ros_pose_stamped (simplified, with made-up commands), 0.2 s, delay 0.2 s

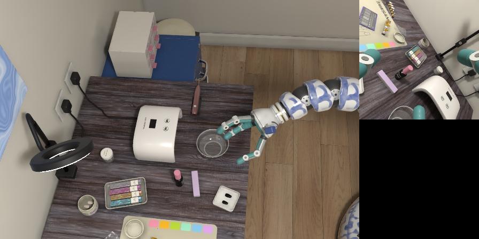R 776 27 230, 82 48 -32, 56 -80 23, 105, tips 0 -61 147, 52 30 147, -52 30 147. Camera 732 661 1382, 15 -51 -85, -99 -14 -9
pose: {position: {x: 0.7756, y: 0.0266, z: 0.2305}, orientation: {x: -0.752, y: -0.305, z: -0.579, w: 0.084}}
gripper: {position: 0.1053}
thumb: {thumb_x: 0.0000, thumb_y: -0.0610, thumb_z: 0.1468}
index: {index_x: 0.0524, index_y: 0.0303, index_z: 0.1468}
middle: {middle_x: -0.0524, middle_y: 0.0302, middle_z: 0.1468}

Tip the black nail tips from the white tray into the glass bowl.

pose: {position: {x: 0.7407, y: 0.0812, z: 0.1647}, orientation: {x: -0.813, y: -0.236, z: -0.532, w: -0.010}}
gripper: {position: 0.1061}
thumb: {thumb_x: 0.0000, thumb_y: -0.0612, thumb_z: 0.1470}
index: {index_x: 0.0532, index_y: 0.0302, index_z: 0.1467}
middle: {middle_x: -0.0533, middle_y: 0.0303, middle_z: 0.1467}
